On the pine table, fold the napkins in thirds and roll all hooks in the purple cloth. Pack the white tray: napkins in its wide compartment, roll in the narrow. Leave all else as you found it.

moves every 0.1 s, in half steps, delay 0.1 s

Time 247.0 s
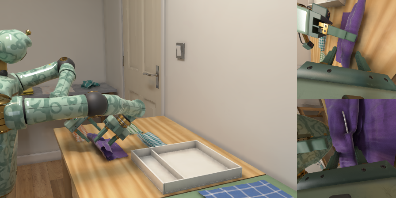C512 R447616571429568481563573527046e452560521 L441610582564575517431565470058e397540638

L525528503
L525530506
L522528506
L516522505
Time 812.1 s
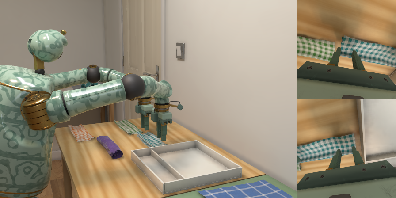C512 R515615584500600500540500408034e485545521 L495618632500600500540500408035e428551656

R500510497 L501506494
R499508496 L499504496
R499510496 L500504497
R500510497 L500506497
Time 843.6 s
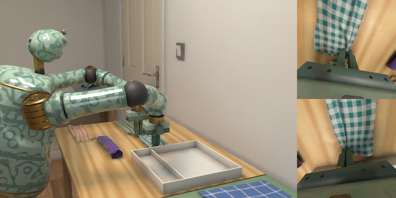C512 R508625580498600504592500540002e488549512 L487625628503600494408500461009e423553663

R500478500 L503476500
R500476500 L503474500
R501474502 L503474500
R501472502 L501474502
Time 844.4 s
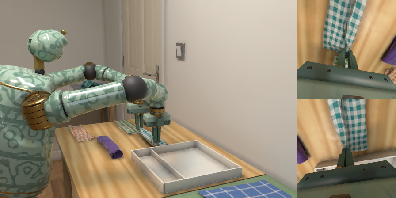C512 R509615580498600505592500540002e487543512 L488614628503600494408500461009e422547662

R505458504502500496500 L507458502
R507452502 L507452502500500497500
R508448504502500496500 L510446503502500496500
R508444504502500493500 L508444504504500495500
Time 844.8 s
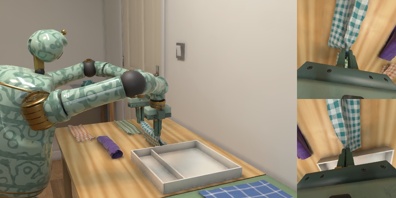C512 R511606581500600506592498540002e486538511 L490605629505600494408502461009e421542661

R511442504502500493500 L511444504502500493500
R511442504502500493500 L511442504502500493500
R511442504502500493500 L511442504504500492500
R511442504502500493500 L511442504504500492500
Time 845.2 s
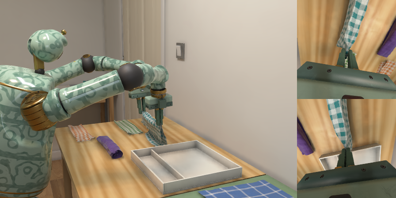C512 R513594582505600508592492540002e483532511 L492593630510599496408508461009e420535660

R511444504502500493500 L509444505502500493500
R511448504502500493500 L509448505504500495500
R511452504504500492500 L508452504504500495500
R508456504502500493500 L508456501502500493500
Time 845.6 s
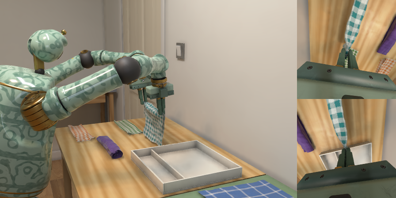C512 R515582583510599510591487539002e481527511 L494582631514599499409513461009e419530658

R505464504501500494500 L507462502502500493500
R505470504502500496500 L505470504
R504478502 L504478502502500496500
R503486500502500499500 L502486499
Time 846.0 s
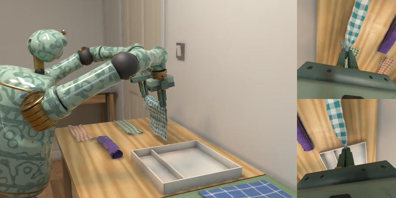C512 R517575583513598511590483539002e480524512 L496575632518598500409517461009e418527656

R500492500 L500492500
hold
hold
hold
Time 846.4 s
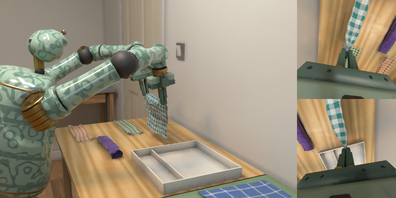C512 R517574584514598511590483539002e479524512 L496573632519598501410518461009e418527656

hold
hold
hold
hold
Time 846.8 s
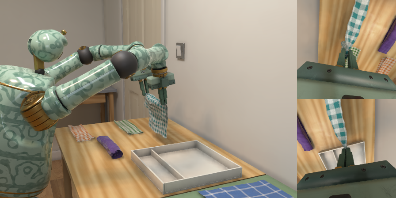C512 R517574584514598511590483539002e479524512 L496573632519598501410518461009e418527656

hold
hold
hold
hold
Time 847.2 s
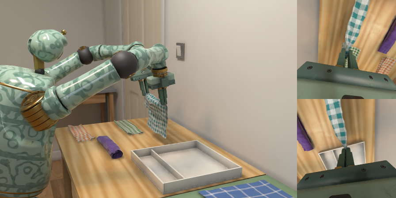C512 R517574584514598511590483539002e479524512 L496573632519598501410518461009e418527656

hold
hold
hold
hold
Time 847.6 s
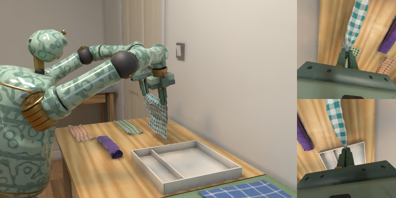C512 R517574583514598511590483539002e479524512 L496573632519598501410518461009e418527656

hold
B500496500
B500488500
B501476500
R501500494502500499500 B501465500
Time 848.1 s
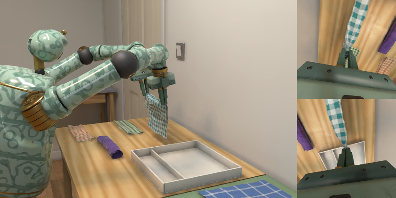C512 R518574581514598511590483539002e481524508 L497574629519598500410518461009e420527652

B501455500
B500447500
B500440500
B501436500
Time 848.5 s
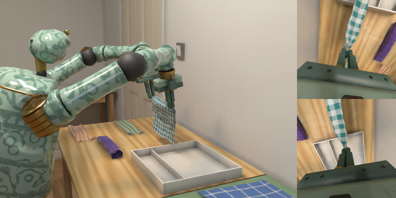C512 R526574562514598512590482539002e490524487 L505574611519598500410518461009e429527632

B501434500
B501434500
B501436500
B501440500
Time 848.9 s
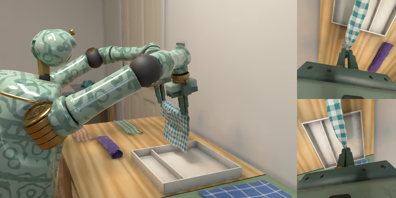C512 R538574537514598512590482539002e502524462 L517574585519598501410518461009e441527606

B501446500
R498498501 B500454500
B500463500
B500473499
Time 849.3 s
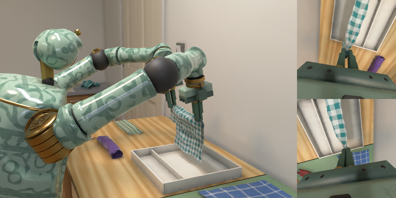C512 R547574516514598512590482539002e510524443 L526574565519598501410518461009e449527588

B500485499
hold
hold
hold
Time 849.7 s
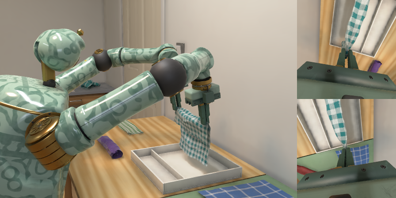C512 R549574511514598512590482539002e511524440 L528573560519598501410518461009e450527584

hold
hold
hold
hold
